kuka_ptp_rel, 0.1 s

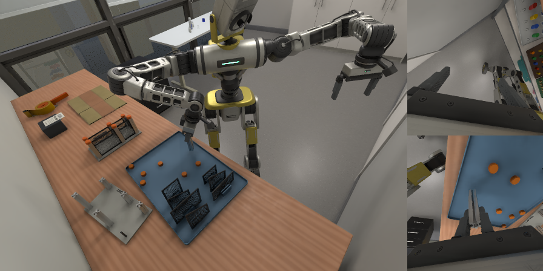R joints 108 46 -119 132 -90 90 6, 298 -227 933, -7 -34 -94, 98 -22 0, 20. L joints 39 102 -24 116 106 -99 21, 300 431 1069, 0 0 -100, 0 -100 0, 110. Torso joints 417. Base. Camera 923 -84 1551, -71 -8 -70, 2 99 -13

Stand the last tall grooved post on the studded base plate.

R: PTP_REL {A1 1.99, A2 3.36, A3 0.12, A4 -0.87, A5 -0.86, A6 1.42, A7 -6.84}
R: GRIP(0.2)
L: PTP_REL {A1 0.05, A2 0.10, A3 -0.10, A4 0.01, A5 0.05, A6 0.08, A7 -0.06}
